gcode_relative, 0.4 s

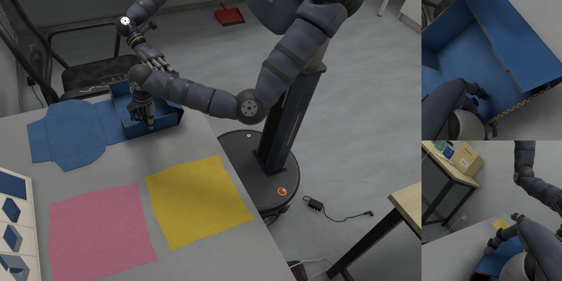R 415 -109 871, -14 44 -89, -37 81 46, 96, tips 16 -12 122, 23 66 125, 4 154 102, -18 145 98, -37 120 89. L 508 84 838, -5 42 -91, -13 90 42, 12, tips 12 -46 121, 14 -102 124, 6 -44 74, -10 -40 66, -22 -39 60. Base. Camera 620 798 1633, -27 -58 -77, -93 36 6

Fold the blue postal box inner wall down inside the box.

T1 G91 G1 X4.2 Y1.4 Z0.3 A-2.3 B1.3 C-1.4 S96.0
T1 M100 (index) 1.0 0.7 -0.4
T2 G91 G1 X-0.3 Y0.0 Z-0.9 A0.0 B0.0 C0.0 S8.6
